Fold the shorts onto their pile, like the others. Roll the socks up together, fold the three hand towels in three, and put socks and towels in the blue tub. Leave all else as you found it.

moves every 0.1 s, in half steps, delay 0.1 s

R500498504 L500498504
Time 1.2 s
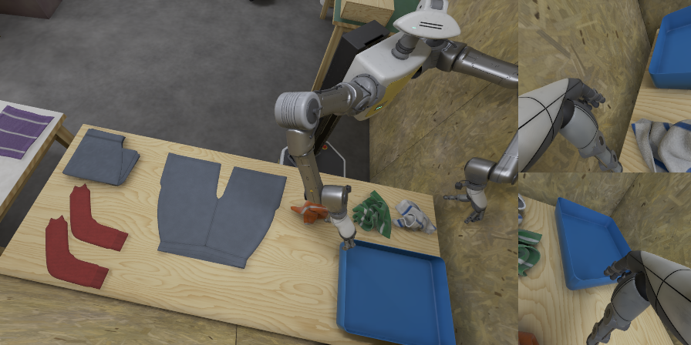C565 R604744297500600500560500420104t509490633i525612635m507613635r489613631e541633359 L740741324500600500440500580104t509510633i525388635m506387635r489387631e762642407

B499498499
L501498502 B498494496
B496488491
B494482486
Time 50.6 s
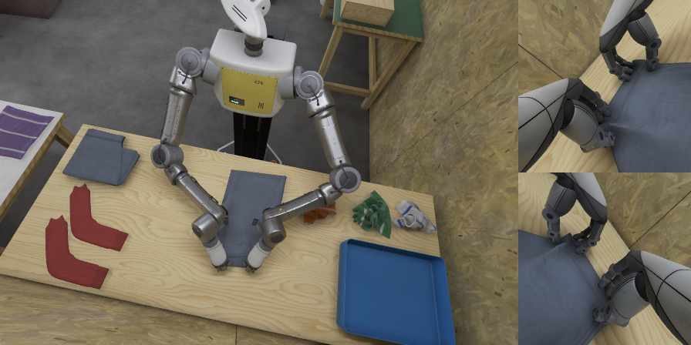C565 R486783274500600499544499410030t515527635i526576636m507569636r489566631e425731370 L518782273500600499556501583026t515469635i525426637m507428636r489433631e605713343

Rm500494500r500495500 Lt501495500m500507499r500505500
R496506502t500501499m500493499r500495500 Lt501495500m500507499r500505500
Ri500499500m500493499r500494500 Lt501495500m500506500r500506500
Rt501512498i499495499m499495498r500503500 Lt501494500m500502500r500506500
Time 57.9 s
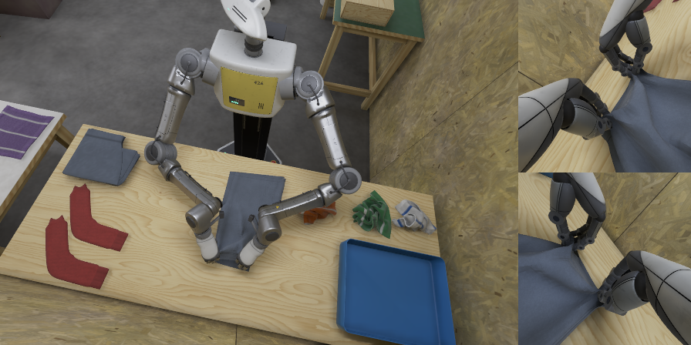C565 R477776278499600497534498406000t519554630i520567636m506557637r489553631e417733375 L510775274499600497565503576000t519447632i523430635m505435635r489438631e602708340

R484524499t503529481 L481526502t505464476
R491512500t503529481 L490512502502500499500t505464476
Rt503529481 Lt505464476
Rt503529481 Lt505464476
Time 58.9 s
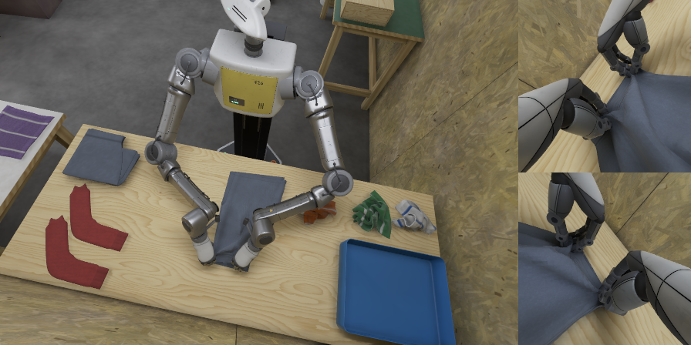C565 R473782277499600499534499406000t519554630i520567636m506557637r489553631e417733376 L506781274500600500564500576000t519448632i524430635m506435635r489436632e596711339

Rt503529481 L495492489498492501500t494538502i501480501r500476499
Rt503529481 L496488491500492500500t493541501i501479501m500480500r500484499
R499498503t503529481 L495484494500494500500t497520499i500490500m500491500
Rt503529481 L496482495500494500500t499506500i500498500
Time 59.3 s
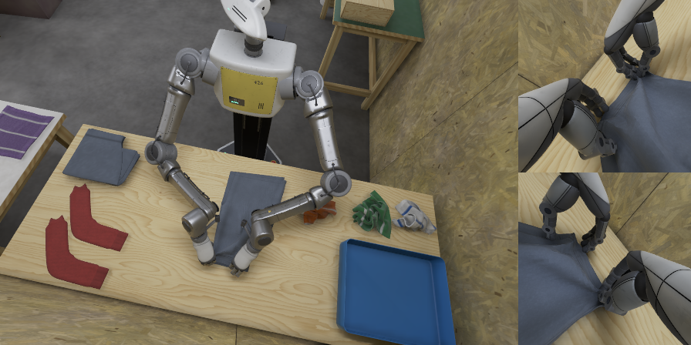C565 R473782277499600499534499406000t519554630i520567636m506557637r489553631e417733376 L505780271500600500560500580059t512487634i525410635m507412635r489411631e595712339

Rt503529481 L498482496500494500500
Rt503529481 L498482496
Rt503529481 L499482498500496500500
Rt503529481 L497480499500496500500
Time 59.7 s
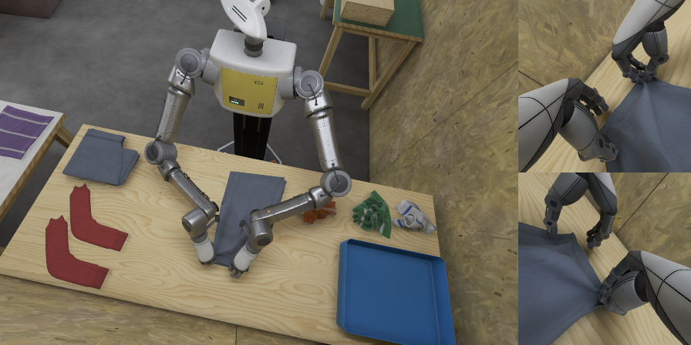C565 R473782277499600499534499406000t519554630i520567636m506557637r489553631e417733376 L505776270500600500557500582062t512488634i525410635m507410635r489410631e594711338

Rt503529481 L499482498500496500500
Rt503529481 L498482496500496500500
Rt503529481 L498482496500496500500
Rt503529481 L497482499
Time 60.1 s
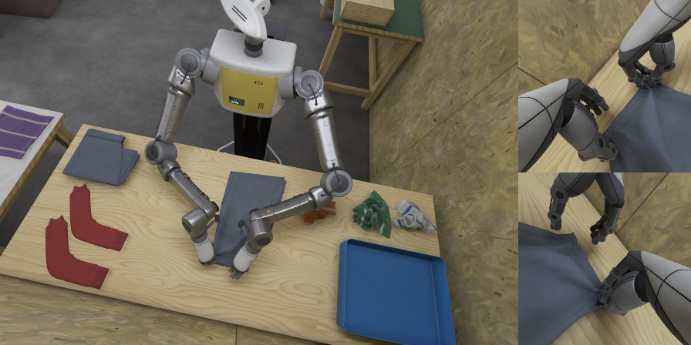C565 R473782277499600499534499406000t519554630i520567636m506557637r489553631e417733376 L505773269500600500555500584062t512488634i525410635m507410635r489410631e594709337

Rt503529481 L500486500499498498500
Rt503529481 L500492500
Rt503529481
Rt503529481
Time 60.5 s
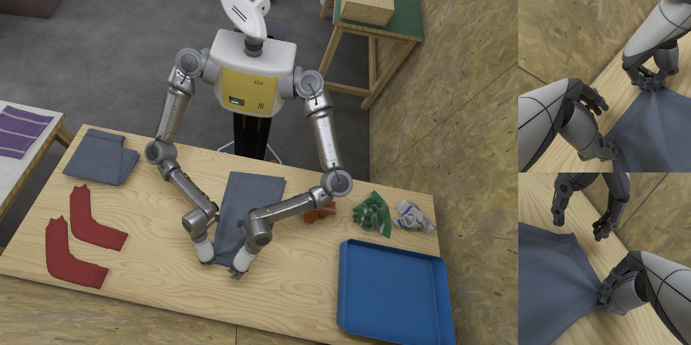C565 R473782277499600499534499406000t519554630i520567636m506557637r489553631e417733376 L505771269500600500554500584062t512488634i525410635m507410635r489410631e594708337

Rt503529481
Rt503529481 L499496503
Rt503529481 L499498503
Rt503529481 L501508502
Rt503529481 L501520502502500499500
Rt503529481 L499534503504500498500
Rt503529481 L499542503505500497500
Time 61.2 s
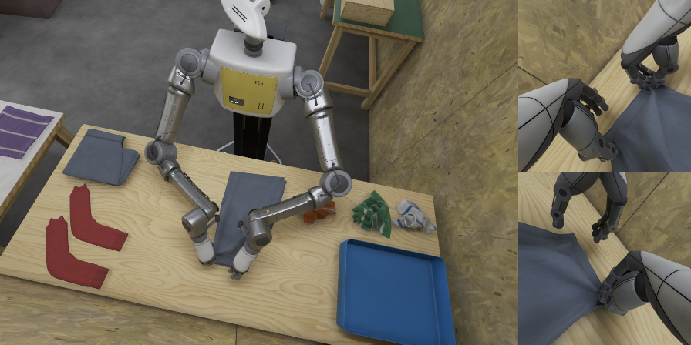C565 R473782277499600499534499406000t519554630i520567636m506557637r489553631e417733376 L505773269500600500554499584062t512488634i525410635m507410635r489410631e593709337

Rt503529481 L502538504e482512500
Rt503529481 L500526504502500499500
Rt503529481 L502514504
Rt503529481
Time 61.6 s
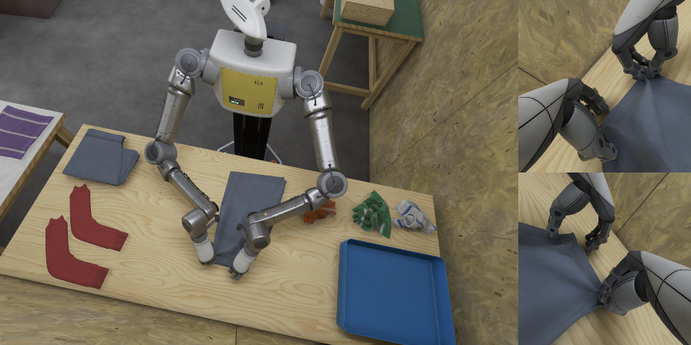C565 R473782277499600499534499406000t519554630i520567636m506557637r489553631e417733376 L505781269502600503554496584062t512488634i525410635m507410635r489410631e590712338

Rt503529481
Rt503529481
Rt503529481
Rt503529481 L499500503
Rt503529481 L499502503
Rt503529481 L499504503
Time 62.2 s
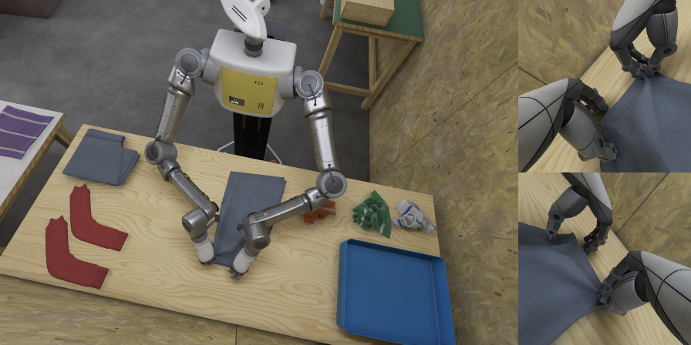C565 R473782277499600499534499406000t519554630i520567636m506557637r489553631e417733376 L505782269502600503554496584062t512488634i525410635m507410635r489410631e590712338

Rt503529481 L501504502
Rt503529481 L501502502
Rt503529481 L499502503
Rt503529481
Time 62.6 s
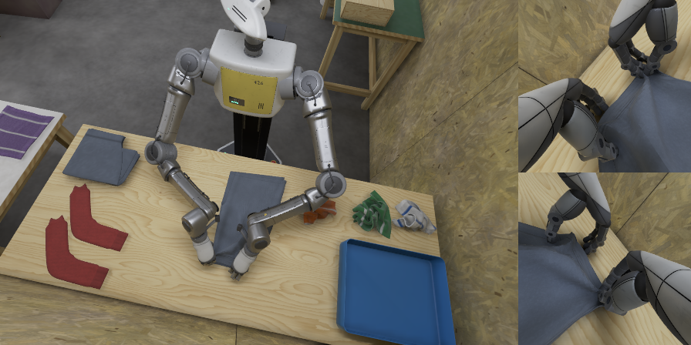C565 R473782277499600499534499406000t519554630i520567636m506557637r489553631e417733376 L505783269502600503554496584062t512488634i525410635m507410635r489410631e590713338

Rt503529481 L499500503
Rt503529481 L501502502
Rt503529481 L501504502
Rt503529481
Rt503529481 L501506502
Rt503529481
